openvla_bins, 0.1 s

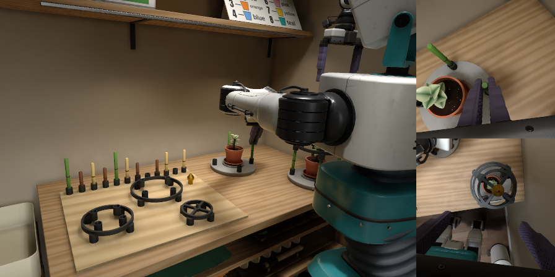R 463 -216 1002, -5 96 28, 96 -3 28, 128. L 206 12 1264, -12 69 72, 98 0 17, 11. Base. Camera 483, 5 -96 -28

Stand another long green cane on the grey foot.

128 128 128 128 128 128 255 128 128 128 128 128 128 51 128 128 128
